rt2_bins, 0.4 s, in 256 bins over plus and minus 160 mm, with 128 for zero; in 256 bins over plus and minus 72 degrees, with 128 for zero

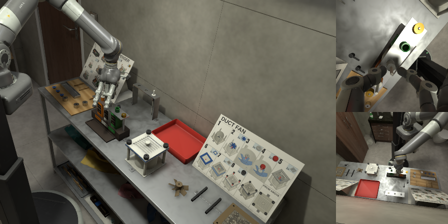R 378 -366 199, -6 1 -100, -99 11 6, 24, tips 0 -25 176, 30 125 157, 0 23 178, -30 125 157. Base. Camera -779 -708 978, 82 2 -57, 11 -99 13

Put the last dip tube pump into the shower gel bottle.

0 152 97 154 127 127 128 215 128 128 128 128 128 128 128 128 128 128 128 128 128 128 128
